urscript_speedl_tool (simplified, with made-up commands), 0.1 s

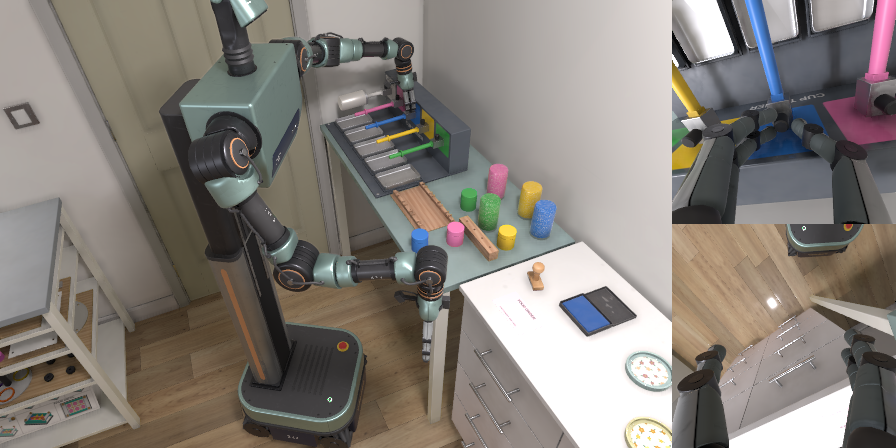R 125 1046 748, 0 100 0, 22 0 98, 126, tips 0 -75 146, 12 74 147, -12 74 147. L 188 980 1759, 12 99 0, -8 1 100, 16, tips 0 17 145, 12 -16 146, -12 -16 147. Base. Camera 1976, -7 66 74, 99 10 0

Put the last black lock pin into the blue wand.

right: speedl(in_tool([0.000, 0.000, 0.000, 0.00, 0.00, 0.00]), a=5)
right: rq_move(0)
right: set_thumb([0.000, 0.000, 0.000])
right: set_index([0.000, 0.000, 0.000])
right: set_middle([0.000, 0.000, 0.000])
left: speedl(in_tool([0.011, -0.080, -0.102, 0.06, 0.28, -0.02]), a=5)
left: rq_move(212)
left: set_thumb([0.000, 0.000, 0.000])
left: set_index([0.000, 0.000, 0.000])
left: set_middle([0.000, 0.000, 0.000])
set_base([0.000, 0.000, 0.00])
